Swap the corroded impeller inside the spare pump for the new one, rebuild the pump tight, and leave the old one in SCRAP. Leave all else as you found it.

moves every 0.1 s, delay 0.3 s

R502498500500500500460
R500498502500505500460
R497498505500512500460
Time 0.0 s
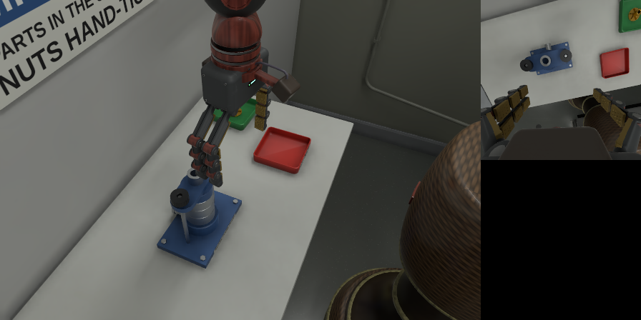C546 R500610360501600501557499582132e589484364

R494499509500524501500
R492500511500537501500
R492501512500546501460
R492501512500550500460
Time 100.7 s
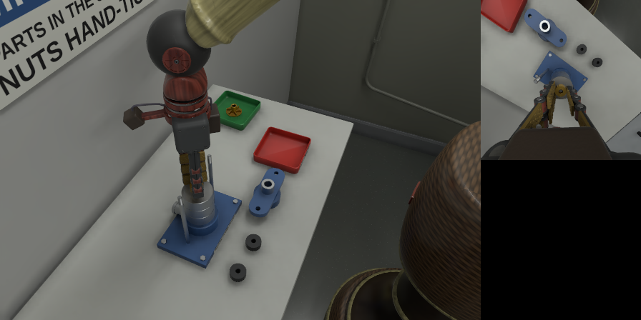C546 R481631361500600500524500403024e569501364

R502498501500475500500
R501498501500452501500
R501498501500439501500
R501498501501436501500
R501498501501435501500
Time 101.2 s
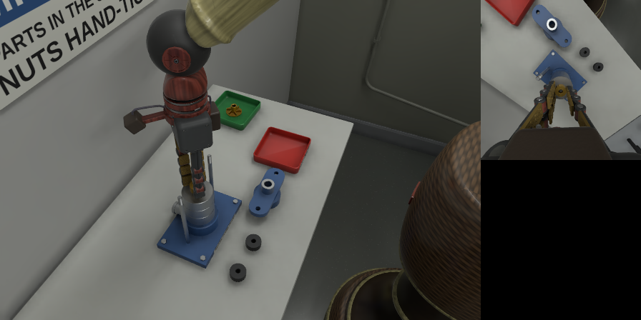C546 R481631361500600500544500410023e569501364

R501498501501435501500
R500498501501435501500
R500498500501435501500
R500498500501435501500
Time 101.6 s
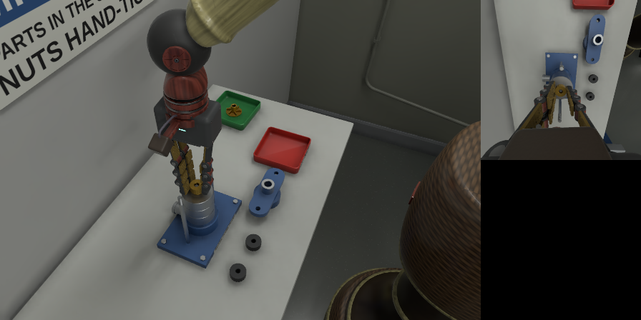C546 R481631361500600500597500477023e569501364

R500498500500435501500
R500498500500435501500
R501498500501435501500
R501498500501435501500
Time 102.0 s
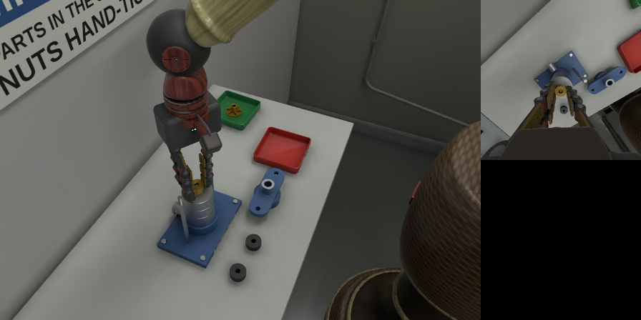C546 R481631361500600500578500562023e569502364

R501498499500435501500
R501498499500435500500
R501498499501435501500
R502498499501435501500
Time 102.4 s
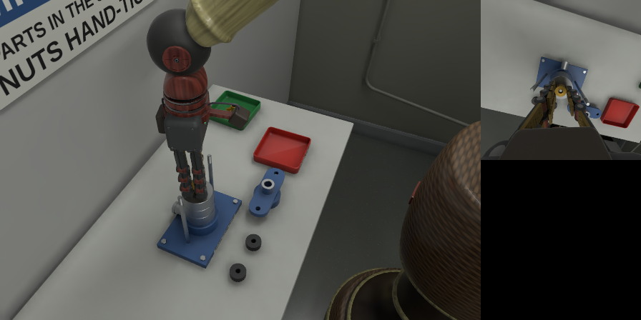C546 R481631362500600500500500600023e569502364

R502498499501436501500
R502498500501436500500
R502498500500435501500
R502498500500435501500
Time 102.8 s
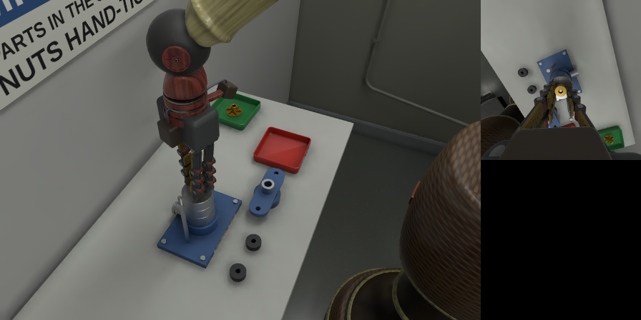C546 R481631362500600500421500562023e569501364

R502498500500436501500
R502498500501436501500
R502498500501436501500
R502498501501436501500
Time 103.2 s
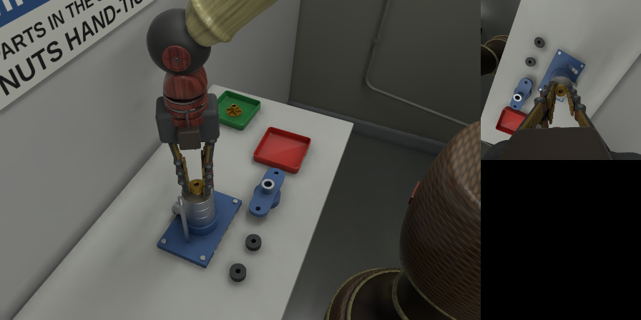C546 R481631362500600500403500476023e569501364

R502498501501440500514
R502498501500461500508
R502498501500483500500
hold
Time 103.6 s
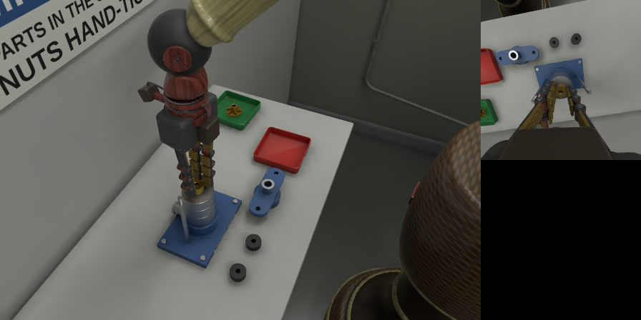C546 R481631361500600500458500409023e569501364

hold
hold
hold
hold
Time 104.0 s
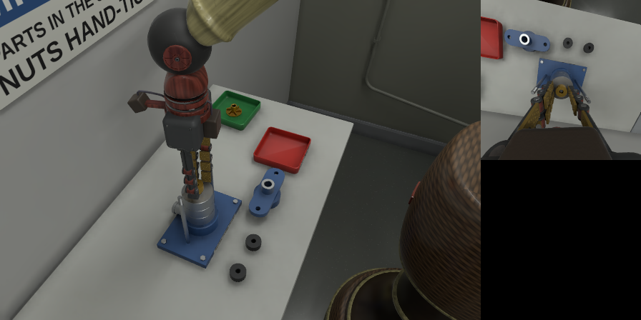C546 R481630362500600500481500402035e569501364

R502498500500522500500
R502498500500544500500
R502498500500556500500
R502498500500556500500
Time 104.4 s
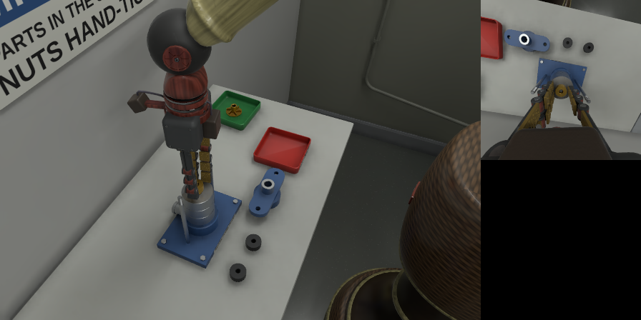C546 R481631362500600500479500402031e569501364

R501498500499556500500
R501498500499556500500
R501498500499556500500
R502498500500556500500
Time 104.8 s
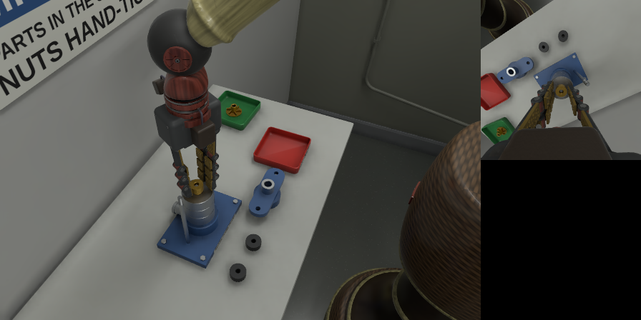C546 R481630361500600501417500444031e569501364

R502498500500556500500
R501498500500556500500
R501498500499556500500
R501498500499552500487
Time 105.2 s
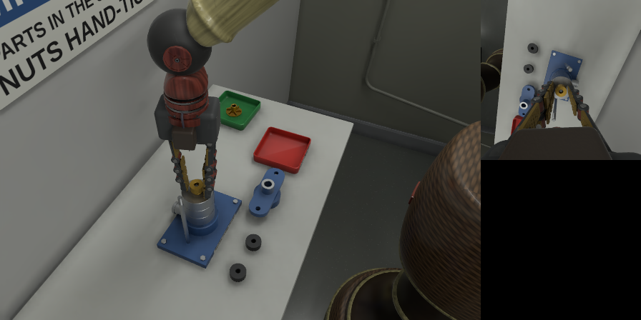C546 R481630361500600500400500509031e569501364

R501498501499534500500
hold
R502498500500502500500
hold
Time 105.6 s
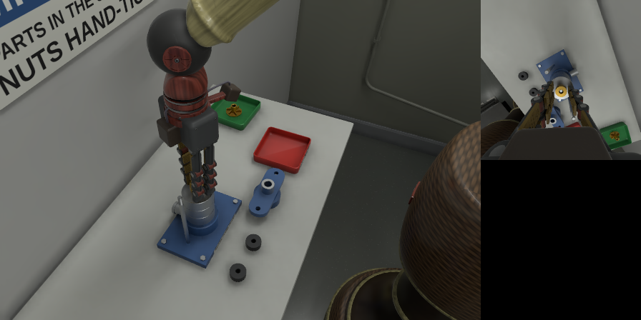C546 R481630361500600500440500580031e569501364

hold
hold
hold
R502498500500496500500
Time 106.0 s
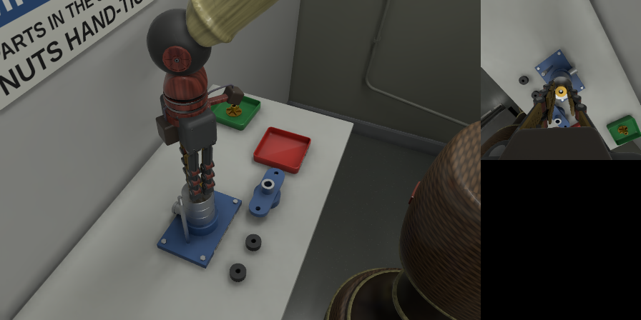C546 R481630361500600500445500583025e569501364

R502498500500478500500
R502498500500458500500
R502497500500447500500
R502497500501444500500
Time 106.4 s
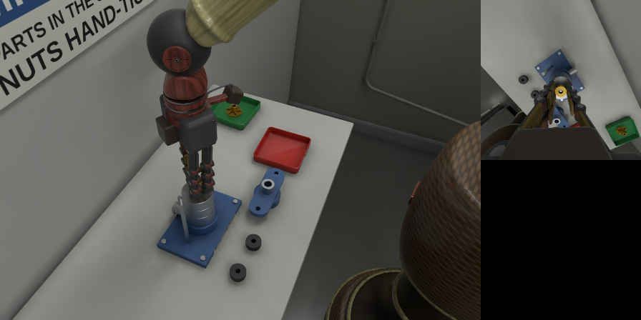C546 R481630361500600500441500581023e569501364

R502497500501444500500
R502497500501444500500
R502496500500444500500
R502496501500444501500
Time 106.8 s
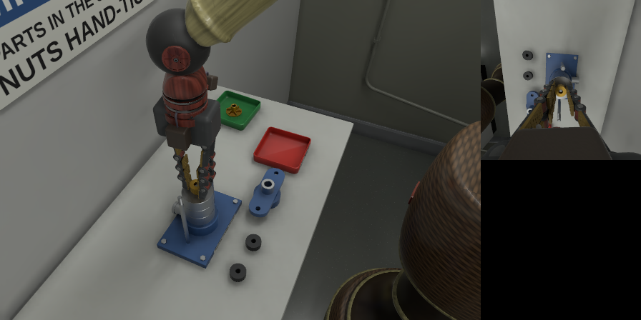C546 R481630361500600500402500520023e569501364

R502496501500444501500
R502496501501444501500
R502495501501444500500
R502495501500448500500
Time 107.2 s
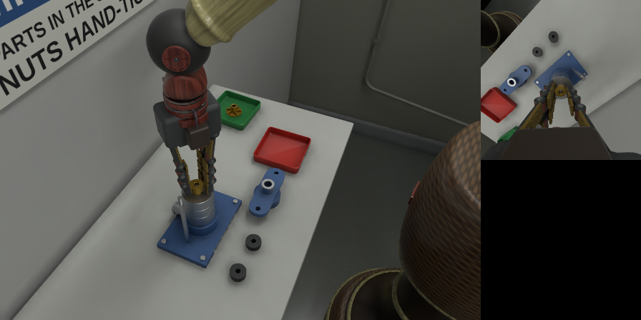C546 R481630361500600500416500445023e569501364

R502497501500466500500
R501499501500486500500
hold
hold
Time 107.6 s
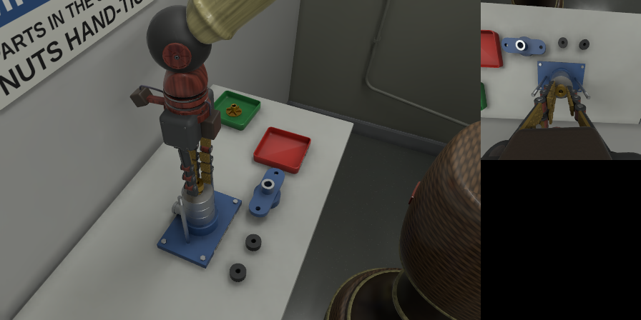C546 R481629361500600500475500403023e569501364

hold
R502492500
R502485500
R502473497500502501500
R503467491500504500500
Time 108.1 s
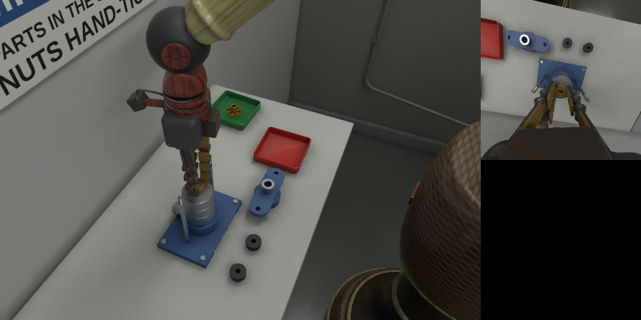C546 R481630362500600500481500402023e569501364

R505470477500509500500
R507480463500514499500
R508490448500520500500
R509496439499525500500
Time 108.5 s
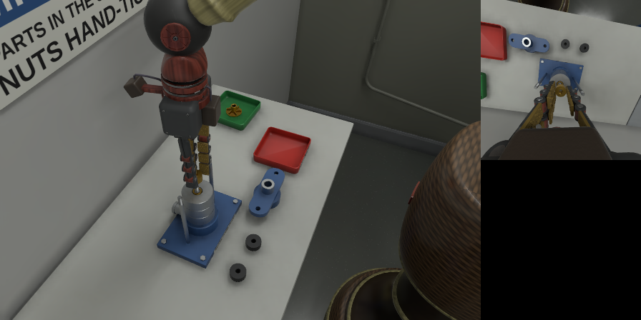C546 R481621360499600500478500402023e573497363

R510506438499530500500
R510516445499533500500
R508532459499532500500
R505545473498528500500
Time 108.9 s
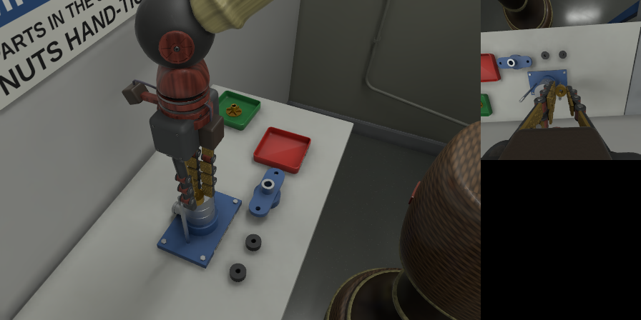C546 R484616341500600501453501412023e576495355

R503557487498522500500
R502561496499517500500
R501557501500511501500
R501548502500506501500
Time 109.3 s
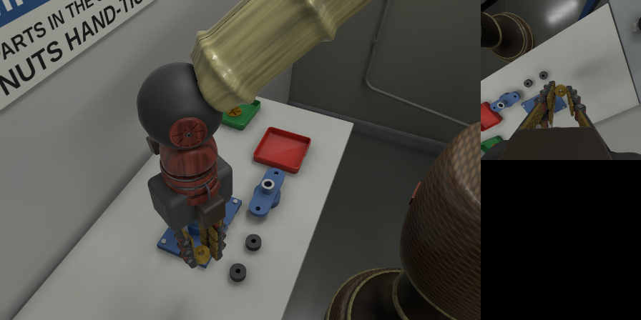C546 R486628323500600501420501439023e572501347

R501536502
R502527502
R502517501
R502510501500500501515
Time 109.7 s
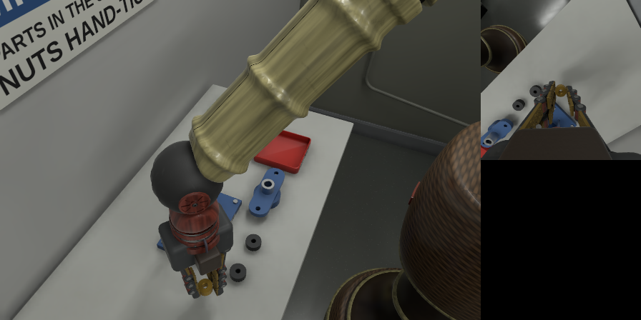C546 R486651321501600501411501454023e563512343

R501503501500500501513
hold
hold
hold
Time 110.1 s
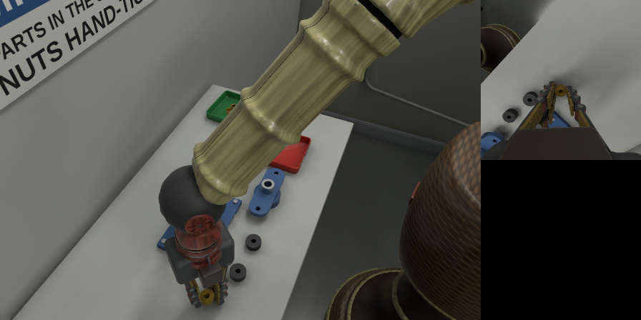C546 R487660322500600500411500455023e560517342

hold
hold
hold
hold
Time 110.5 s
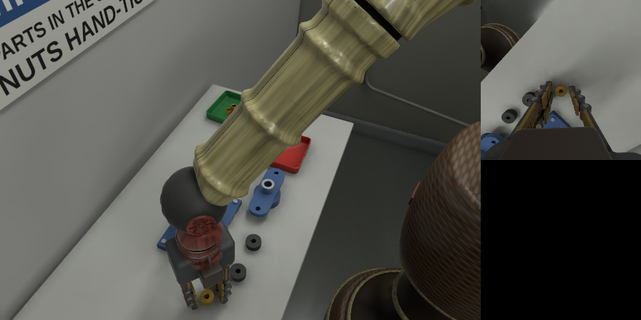C546 R487661322500600501411500455039e560517343

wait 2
R501492500500500500536
R502484500
R501470500
R502457500499501500500
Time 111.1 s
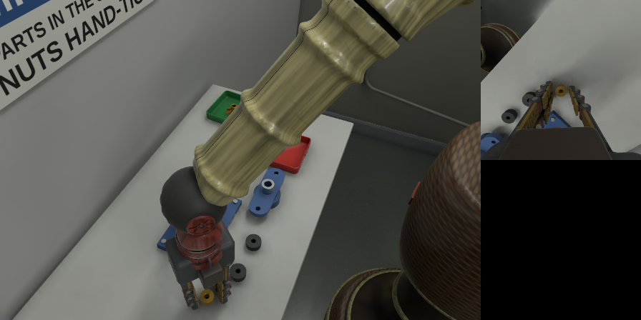C546 R487661322500600501411500455037e560517343

R501443500499505500500
R501435501500510500500
R500433507500517500500
R499438515500523499500
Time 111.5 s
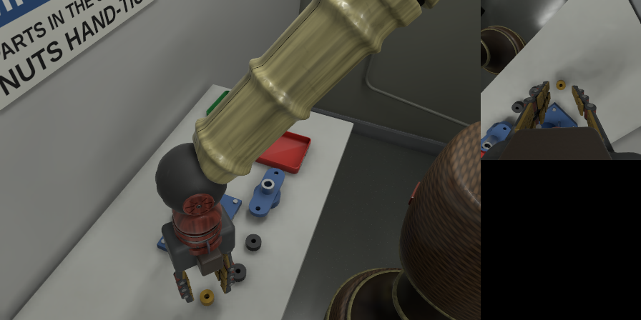C546 R487648322500600500410500456054e564511344

R497452532500529499500
R494466547500534499500
R493482560500534499500
R492492564500532499500
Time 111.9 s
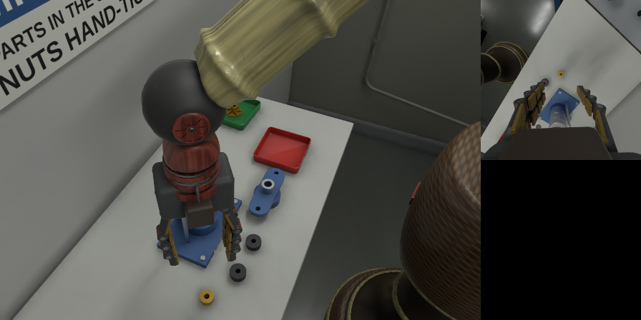C546 R486623326499600500402499480073e573499348

R493503559500526499500
R494509549501520500500
R497522533501513500500
R499531519501507501500
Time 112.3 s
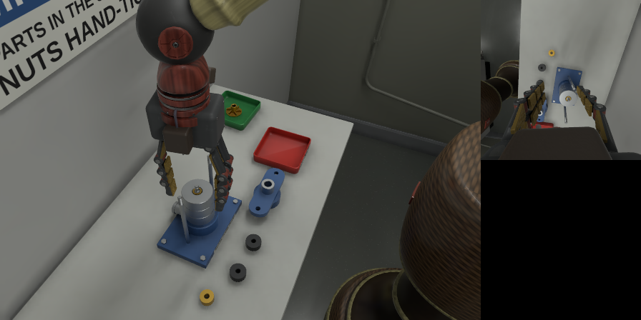C546 R483617349500600499403500526073e575496358

R501537507501503500500
R501533502
R501523500
R502513501
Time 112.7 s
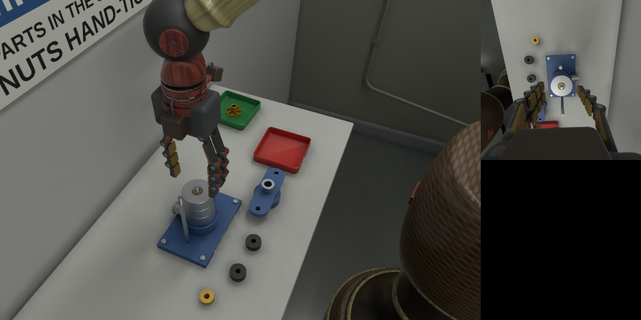C546 R481627361500600499409501541073e571499364

R502504501
hold
hold
hold
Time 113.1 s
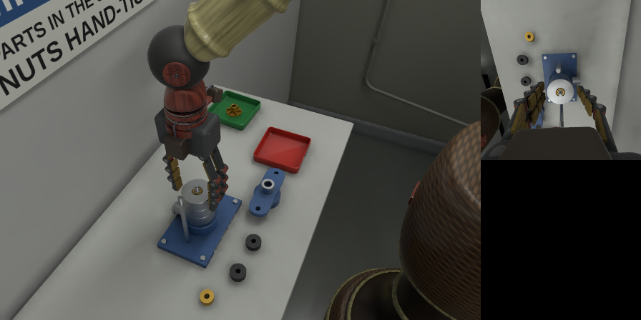C546 R481636361501600500409501541073e567504364

hold
R501499500
R502499499500500501480
R502499499
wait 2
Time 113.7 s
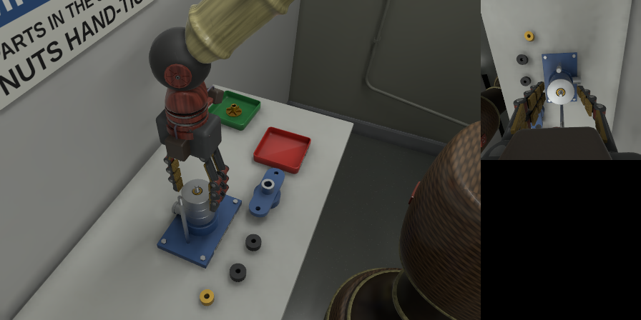C546 R481637362501600500409500541073e566504364

hold
hold
hold
hold
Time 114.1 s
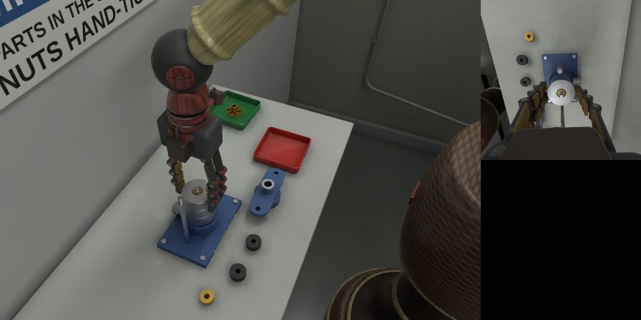C546 R481637361500600500409500541062e567504364

hold
R502493501
R502486501
R501473500
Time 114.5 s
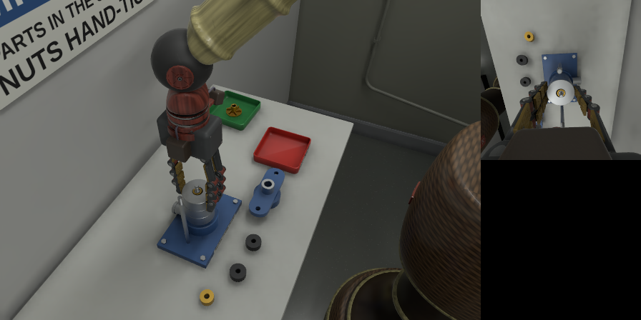C546 R481637361500600500409500541058e567504364

R501464500
R498457498
R492459496
R479468490
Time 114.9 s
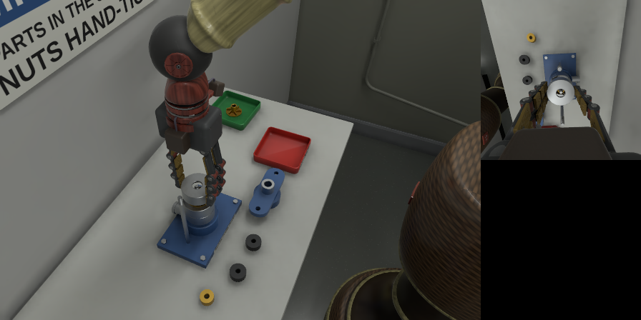C546 R481631361500600500409500541058e569502364

R466481484
R453491478
R446497474
R447507475
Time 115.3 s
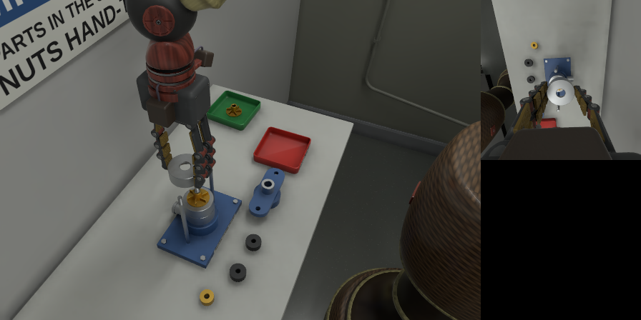C546 R476617359500600500409500542058e571498363

R454517478
R467533484
R479545490
R491556496
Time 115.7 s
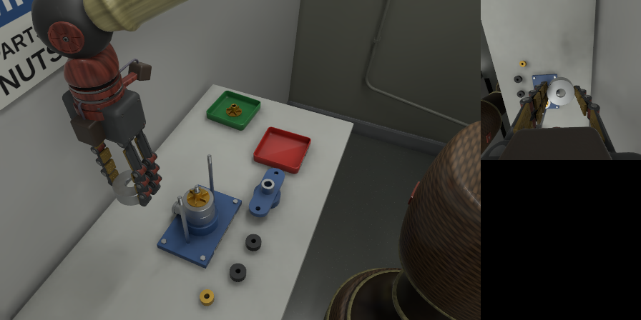C546 R454618349501600501409501541058e555512358

R498558499
R503554500
R503546501
R502534501
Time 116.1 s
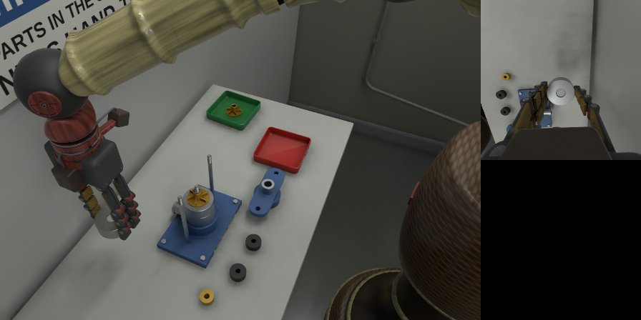C546 R445638345501600501409500542058e544528355

R503525501
R502514500
R502508500500500500515
hold
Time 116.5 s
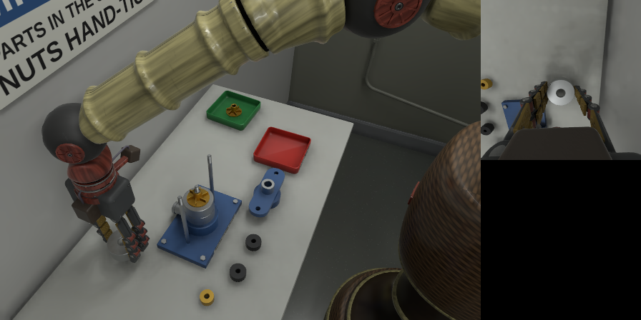C546 R445657345500600500409500541058e540538355

hold
hold
hold
hold
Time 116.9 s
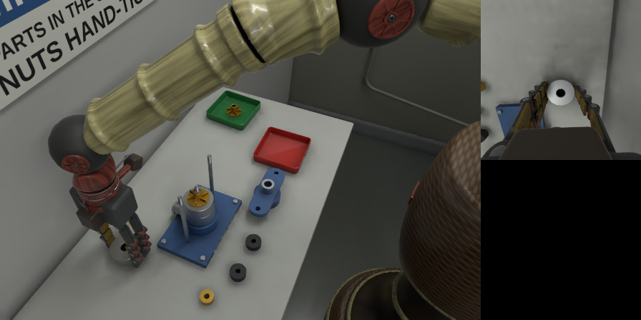C546 R445660345500600500409500541058e539541355

hold
hold
hold
hold
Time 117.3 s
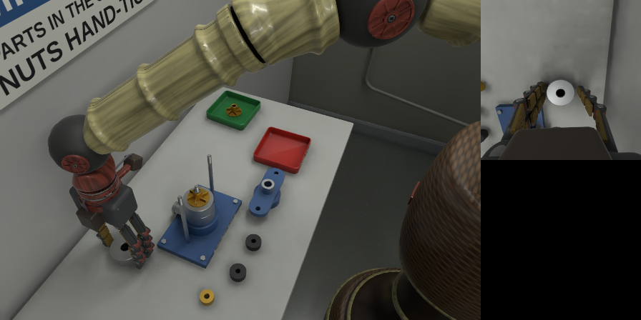C546 R445660345500600500409500541073e539541355

R502493500
R502485500
R502472500
R502460501500500500460
R502447501500500500460
R503438501500500500460
R507435502
